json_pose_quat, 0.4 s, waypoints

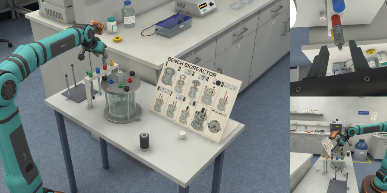R 595 393 266, 52 34 -79, -56 83 -1, 38. Camera -20 -1125 1072, 41 73 -55, 86 -51 -3
{"arm": {"position": [0.595, 0.393, 0.266], "rotation": [0.313, -0.276, 0.904, 0.092], "gripper": 0.038}}

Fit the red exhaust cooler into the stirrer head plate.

{"arm": {"position": [0.598, 0.395, 0.259], "rotation": [0.319, -0.294, 0.895, 0.106]}}
